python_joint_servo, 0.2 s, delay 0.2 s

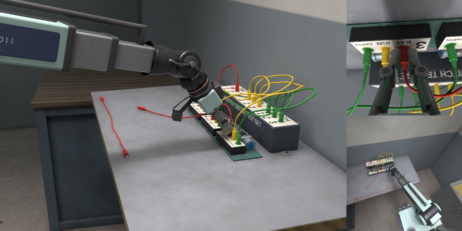R joints -14 76 79 78 -10 -43 20, 760 145 55, 56 1 -83, 0 100 2, 11. Torso joints 703. Base. Camera 343 -805 478, 25 90 -35, 96 -27 0
arm.servo_j([-0.239, 1.325, 0.079, 0.078, -0.181, -0.746, 0.346])
arm.gripper.move(0.011)
torso.move(0.703)
base.move(0.000, 0.000, 0.000)

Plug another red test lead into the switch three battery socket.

arm.servo_j([-0.241, 1.324, 0.078, 0.078, -0.189, -0.737, 0.352])
arm.gripper.move(0.026)
